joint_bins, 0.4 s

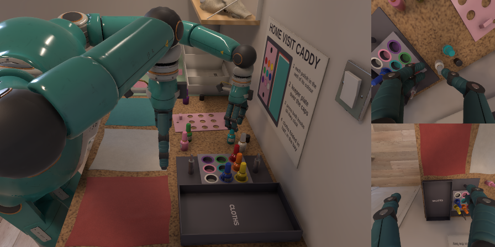R joints 99 91 -55 129 113 -97 -26, 353 -263 1051, 0 0 -100, 0 100 0, 126, tips 0 -75 146, 12 74 147, -12 74 147. L joints 105 33 -80 61 -86 84 101, 599 54 896, 1 -1 -100, 64 77 0, 32, tips 0 25 146, 12 -24 147, -12 -23 147. Torso joints 443. Base. Camera 354 -786 1411, 7 85 -52, 100 -7 3

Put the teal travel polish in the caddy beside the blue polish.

128 128 128 128 128 128 128 255 128 128 128 128 128 128 128 128 128 121 145 127 135 128 127 129 65 128 128 128 128 128 128 128 128 128 128 128 128 128
